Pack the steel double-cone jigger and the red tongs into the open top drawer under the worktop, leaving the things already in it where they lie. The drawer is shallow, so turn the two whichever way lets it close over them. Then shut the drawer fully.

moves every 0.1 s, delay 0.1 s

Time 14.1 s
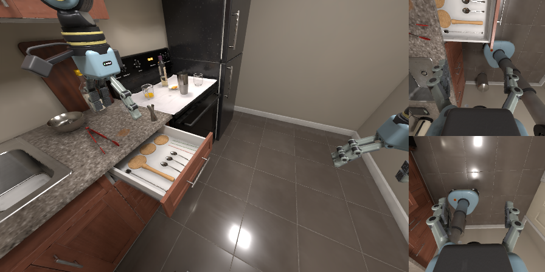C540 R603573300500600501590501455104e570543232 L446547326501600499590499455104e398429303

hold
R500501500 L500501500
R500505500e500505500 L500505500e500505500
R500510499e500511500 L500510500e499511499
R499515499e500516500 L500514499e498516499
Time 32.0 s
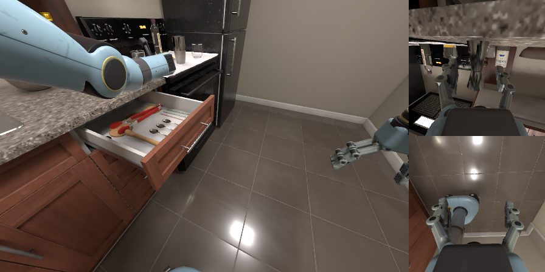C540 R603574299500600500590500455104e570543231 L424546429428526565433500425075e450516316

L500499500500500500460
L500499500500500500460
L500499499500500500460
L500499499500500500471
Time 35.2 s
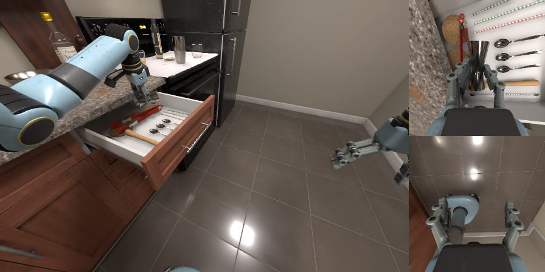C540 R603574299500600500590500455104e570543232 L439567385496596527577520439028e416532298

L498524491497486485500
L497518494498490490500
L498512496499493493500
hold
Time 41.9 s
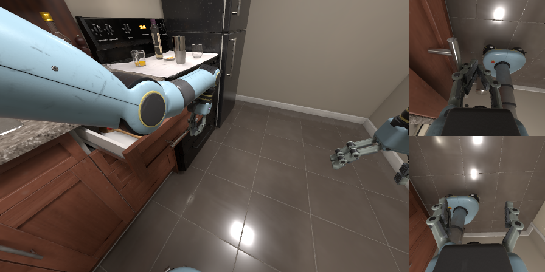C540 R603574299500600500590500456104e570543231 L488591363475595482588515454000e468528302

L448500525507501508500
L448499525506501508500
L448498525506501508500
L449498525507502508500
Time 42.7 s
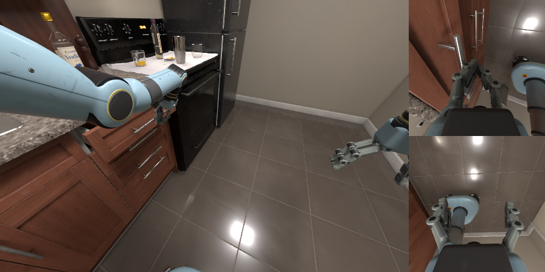C540 R603574299500600500590500455104e570544231 L446591384454589501579542456000e451527308

L466499516505501505500
L471499514504501505500
L477499511503501504500
L481499509503500503500
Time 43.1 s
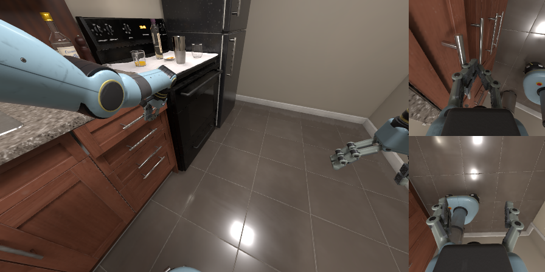C540 R603574299500600500590500455104e570544231 L433591390448585506576549457000e447523311

L486499506502500502500
L490499505502500502500
L495499502
hold
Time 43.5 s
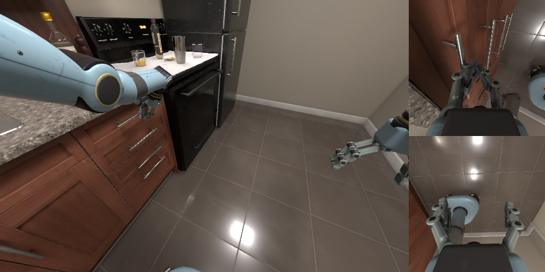C540 R603574299500600500590500455104e570544231 L429591392446584508574552458000e446522312

R500499500
hold
hold
L500500500
L508499496
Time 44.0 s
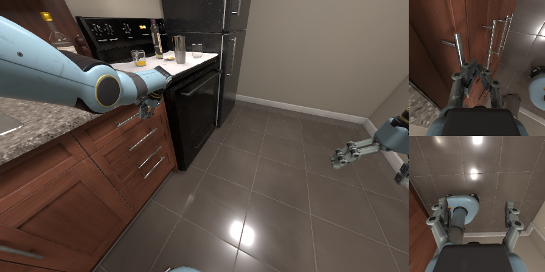C540 R603574299500600500590500455104e570543231 L429591392446584509574553458000e446522312

L522497491
L532493485500501500540
L536486483500501500540
L535483483500500500540
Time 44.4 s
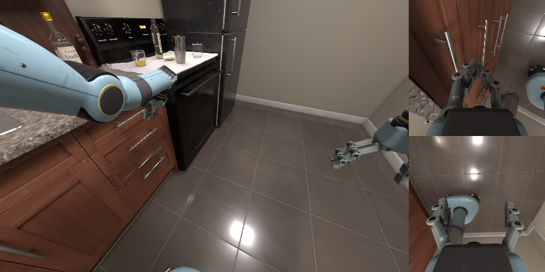C540 R603574299500600500590500455104e570543232 L439589388446584509574552458002e449529306

L532482485499499501540
L526483487499499501540
L519485489500500500540
L512491492500500499540
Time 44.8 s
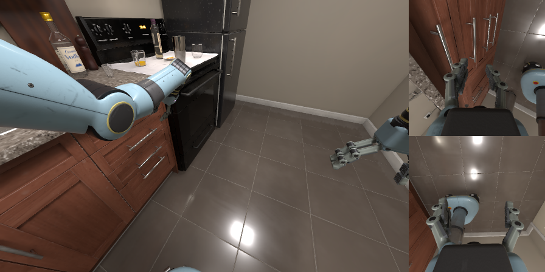C540 R603574299500600500590500455104e570543232 L451581382446584509574553458054e454533302

L504496496499500500540
L501499499499499500529
hold
L500499499500500500500
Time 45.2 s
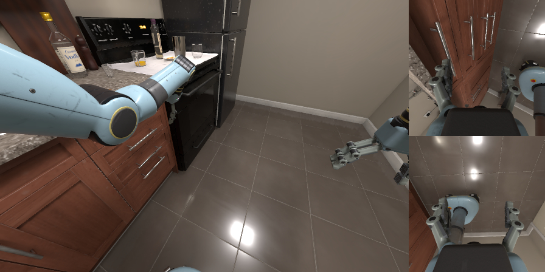C540 R603574299500600500590500455104e570543231 L454580380446584508575552458104e455533301

hold
hold
hold
hold
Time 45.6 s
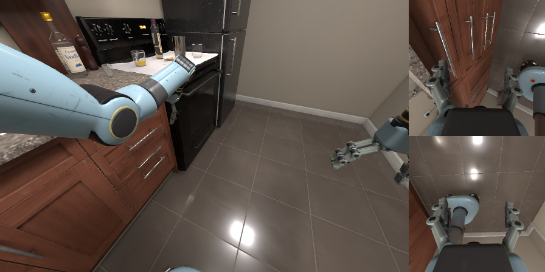C540 R603574299500600500590500455104e570543232 L454580380446584508574552458104e455533301

hold
hold
hold
hold
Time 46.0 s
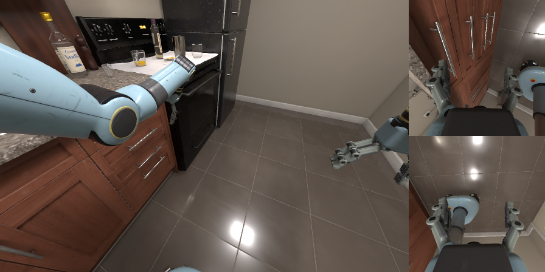C540 R603574299500600500590500455104e570543232 L454580380446584508574552458104e455533301

hold
hold
hold
hold
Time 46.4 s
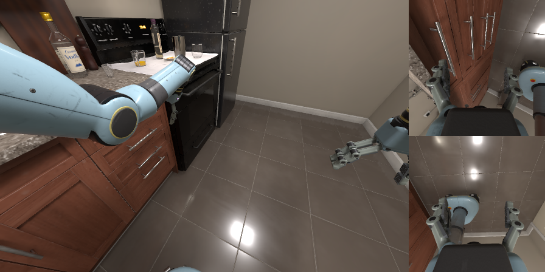C540 R603574299500600500590500455104e570543232 L454580380446584508574552458104e455533301

done
